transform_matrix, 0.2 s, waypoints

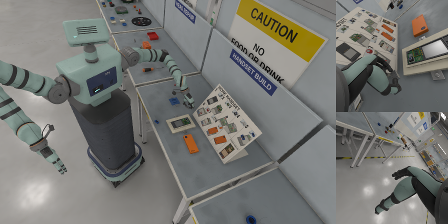R 308 -412 209, 0 0 -100, 100 0 0, 81, tips 13 -10 103, 18 89 104, 3 90 105. L 437 419 68, 0 -2 -100, -99 -12 0, 12, tips 14 -22 91, 14 -56 92, 5 -36 57. Base. Camera 884 -397 1041, -40 52 -75, 73 67 8
right matrix: -0.001 1.000 -0.002 0.308 1.000 0.001 0.001 -0.412 0.001 -0.002 -1.000 0.209; gripper: 0.081; thumb: 0.013 -0.010 0.103; index: 0.018 0.089 0.104; middle: 0.003 0.090 0.105
left matrix: 0.119 -0.993 -0.001 0.437 -0.993 -0.119 -0.022 0.419 0.022 0.003 -1.000 0.068; gripper: 0.012; thumb: 0.014 -0.022 0.091; index: 0.014 -0.056 0.092; middle: 0.005 -0.036 0.057
base: 0.000 0.000 0.000

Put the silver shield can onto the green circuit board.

right matrix: -0.001 1.000 -0.003 0.308 1.000 0.001 0.003 -0.411 0.003 -0.003 -1.000 0.209
left matrix: -0.159 -0.987 -0.010 0.465 -0.986 0.160 -0.041 0.371 0.042 0.003 -0.999 0.059; gripper: 0.000; thumb: 0.015 -0.024 0.089; index: 0.016 -0.052 0.090; middle: 0.005 -0.036 0.056
